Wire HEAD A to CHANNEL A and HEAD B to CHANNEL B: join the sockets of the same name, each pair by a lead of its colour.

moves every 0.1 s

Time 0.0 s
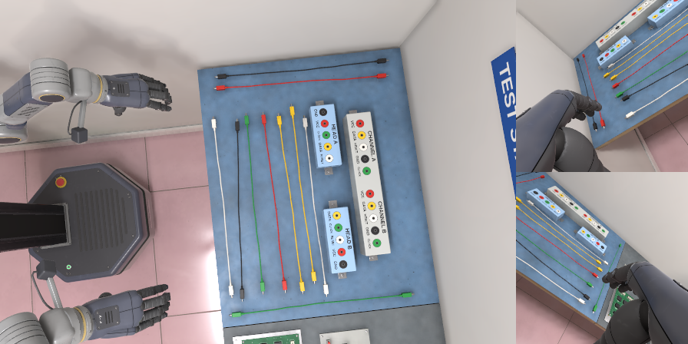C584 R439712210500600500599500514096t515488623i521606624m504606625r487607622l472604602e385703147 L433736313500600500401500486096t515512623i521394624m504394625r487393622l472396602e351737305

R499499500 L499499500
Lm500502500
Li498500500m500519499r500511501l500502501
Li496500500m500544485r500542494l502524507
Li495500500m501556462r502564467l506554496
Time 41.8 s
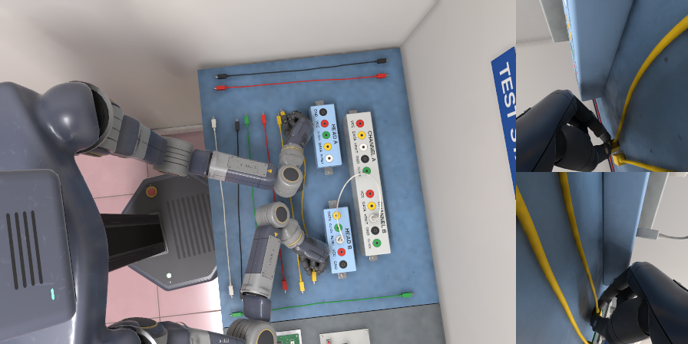C584 R541795211504557418600500504000t515537624i516560625m506545563r490542556l478542551e497742179 L524793322457557570415501447000t511462624i517447625m507456567r491460559l479461554e447758288

L499497500t501505500i500495500
L499494500t502511500i499488500m500500503r500500502l500500502
L499487500t502508500m500499503r500501503
L499480500t502505500m500499504r500500502
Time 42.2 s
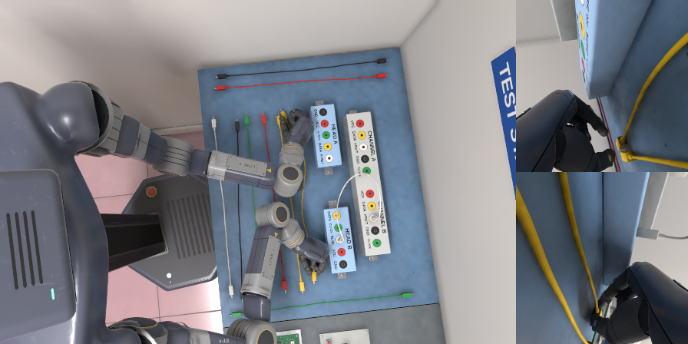C584 R541795211504557418600500504000t515537624i516560625m506545563r490543556l478542551e497742179 L523789322457557570415501447011t513471624i516436625m507456570r491461561l478461555e446758288

L499478500m500500502r500500502l500500502
L499480500t501500500i499499500m499500502r500500502
L499487500i499499500m499500502
Lr500500502l501500502
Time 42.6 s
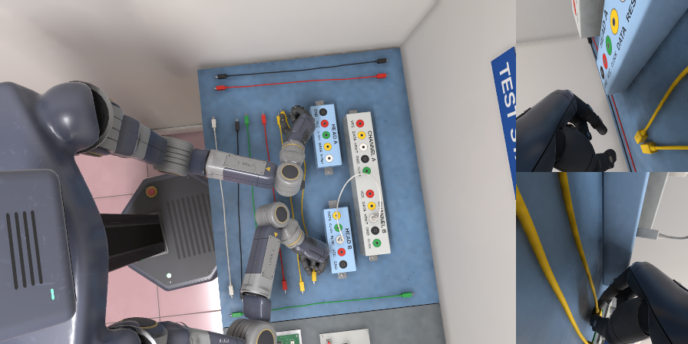C584 R541795211504557418600500504000t515537624i516560625m506545563r490543556l478542551e497742179 L523782322457557570415501447012t514472624i515435625m506456572r491461564l478461557e447758288

Lm500500502
Lr499500502
Lm500501501l500500502
Lm500501501r499499501l500500501
Lr500499501
L500500499
hold
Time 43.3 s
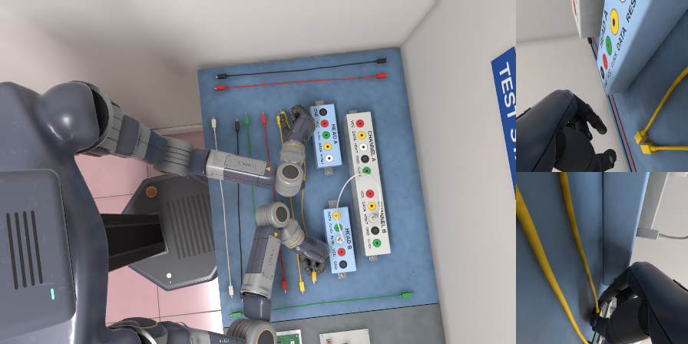C584 R541795211504557418600500504000t515537624i516560625m506545563r490543556l478542551e497742179 L524783322457557570415501447012t514472624i515434625m506457574r490460566l479461559e447758288

hold
hold
L499511501499503500500
L499523501499505500500
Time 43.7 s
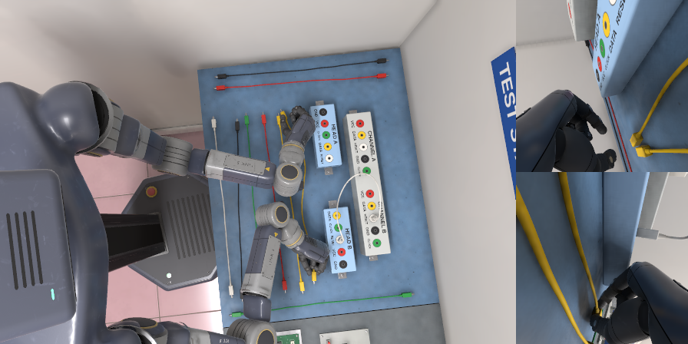C584 R541795211504557418600500504000t515537624i516560625m506545563r490543556l478542551e497742179 L524786322459557571414500450012t514472624i515434625m506457574r490460566l479461559e446758288

L498524501500505500500
L499520500500505500500
L499515500500504500500
L498510500499504500500
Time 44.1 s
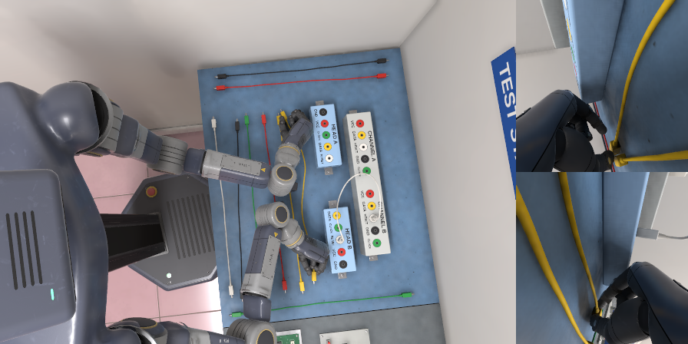C584 R541795211504557418600500504000t515537624i516560625m506545563r490543556l478542551e497742179 L524794322464557574410500456012t510472624i515434625m506457574r490460566l479461559e443759289

L498507500t504501501
Lt508501501
L498503501500500500500t510501501
Lt512501501
Lt510496501i500504500
